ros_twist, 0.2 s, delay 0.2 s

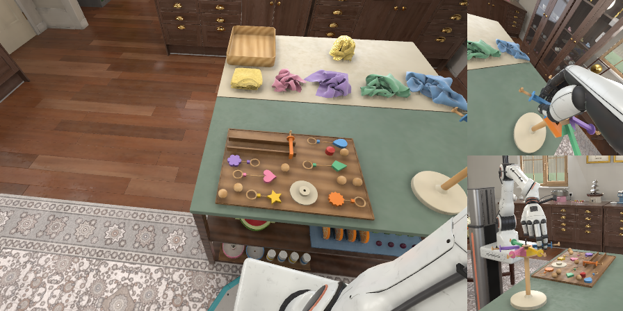R 639 -387 1049, 13 -3 -99, 62 -78 10, 5, tips 21 54 176, 33 81 178, 8 81 177, -14 61 79, -31 60 72. Base. Camera 14 174 1514, 60 15 -79, 25 -97 0

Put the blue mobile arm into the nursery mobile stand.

twist: {linear: {x: 0.000, y: 0.000, z: 0.000}, angular: {x: 0.00, y: 0.00, z: 0.00}}
gripper: {position: 0.006}
thumb: {thumb_x: -0.010, thumb_y: -0.091, thumb_z: 0.033}
index: {index_x: 0.009, index_y: 0.053, index_z: 0.020}
middle: {middle_x: -0.003, middle_y: 0.046, middle_z: 0.020}
ring: {ring_x: 0.000, ring_y: 0.000, ring_z: 0.000}
little: {little_x: 0.000, little_y: 0.000, little_z: 0.000}
cmd_vel: {linear: {x: 0.000, y: 0.000}, angular: {z: 0.00}}
